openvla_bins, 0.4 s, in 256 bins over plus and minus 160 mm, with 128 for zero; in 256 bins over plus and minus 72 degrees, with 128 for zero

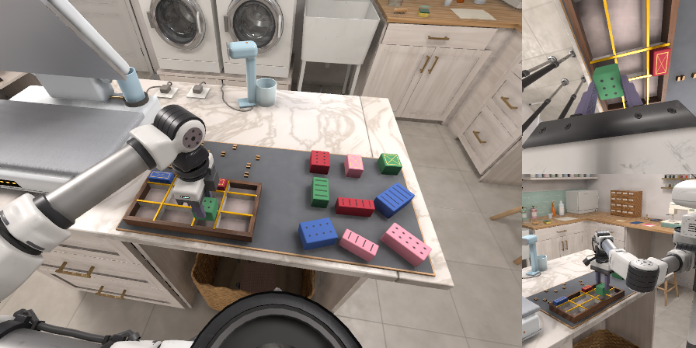R -135 71 575, 0 65 76, 15 -75 65, 42. Base. Head 9 49. Camera 1451, 0 -66 -75

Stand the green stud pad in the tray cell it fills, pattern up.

126 133 130 128 128 128 74 128 128 128 128 128
